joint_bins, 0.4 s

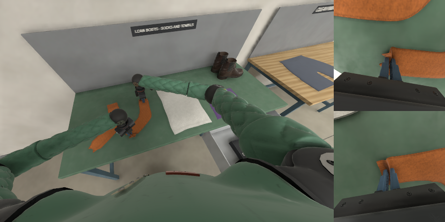R joints 60 15 -79 85 61 -89 -34, 765 99 213, 0 0 -100, -98 -19 0, 6. L joints 31 53 -64 131 50 -93 -67, 483 197 213, 0 -1 -100, 69 -72 1, 5. Torso joints 788. Base. Head -8 54. Camera 134 -7 916, 58 -8 -81, -14 -99 0

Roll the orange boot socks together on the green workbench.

136 122 133 134 133 116 134 16 135 139 138 142 144 119 132 0 128 128 128 128 128 128
